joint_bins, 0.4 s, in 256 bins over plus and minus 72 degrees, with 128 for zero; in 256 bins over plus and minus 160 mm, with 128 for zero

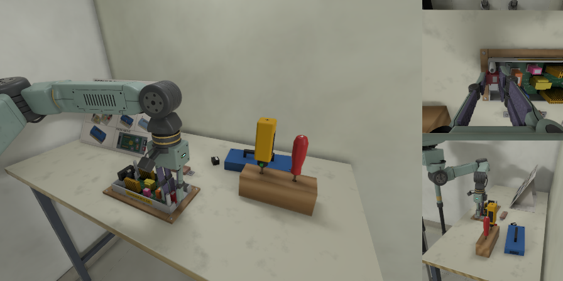R joints -57 97 83 132 79 90 104, 571 -62 849, -1 0 -100, 0 100 0, 23. Torso joints 619. Base. Camera 274 -333 1182, 80 42 -43, 46 -89 -3

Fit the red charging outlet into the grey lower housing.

128 127 131 129 131 127 128 0 128 128 128 128
